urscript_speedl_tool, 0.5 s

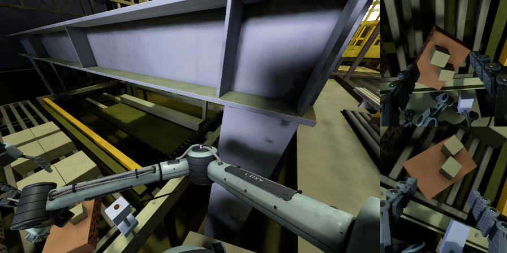R -408 458 182, -48 84 26, 35 -8 93, 85. L -619 452 303, 16 99 4, 35 -9 93, 84. Camera 902, 0 55 84, 100 0 0

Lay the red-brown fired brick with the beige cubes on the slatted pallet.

speedl(in_tool([0.005, 0.001, -0.007, 0.00, 0.00, 0.00]), a=5) # right
rq_move(68) # right
speedl(in_tool([-0.002, 0.002, -0.009, 0.00, 0.00, 0.00]), a=5) # left
rq_move(70) # left
